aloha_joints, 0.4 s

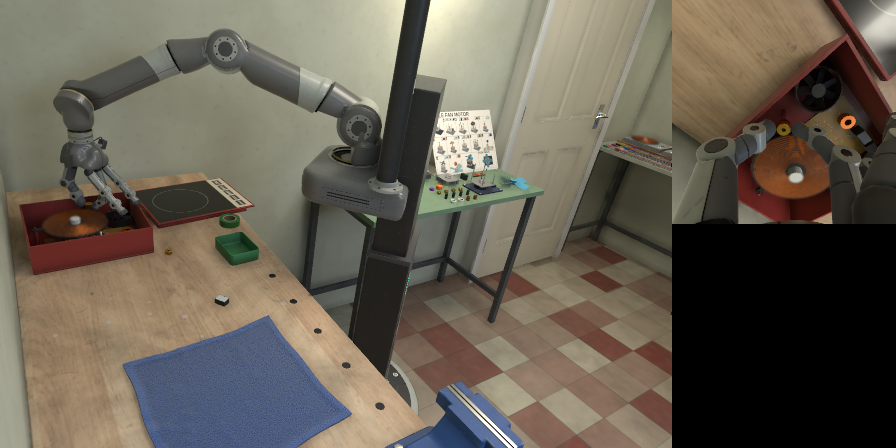R joints -14 63 19 57 -40 74 -173, 728 278 962, 0 0 -100, -100 -7 0, 21, tips 0 -23 176, 30 126 155, 0 21 178, -30 123 159. Torso joints 861. Base. Camera -201 1317 1615, 19 -87 -46, -96 -27 12
[-0.237, 1.106, 0.333, 0.992, -0.693, 1.285, -3.015, 0.14, 0.000, -0.023, 0.176, 0.030, 0.126, 0.155, 0.000, 0.021, 0.178, -0.030, 0.123, 0.159, 0.861, 0.000, 0.000, 0.000]

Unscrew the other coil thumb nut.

[-0.276, 1.087, 0.250, 0.990, -0.606, 1.284, -2.536, 0.13, 0.000, -0.023, 0.176, 0.030, 0.126, 0.155, 0.000, 0.021, 0.178, -0.030, 0.126, 0.155, 0.861, 0.000, 0.000, 0.000]
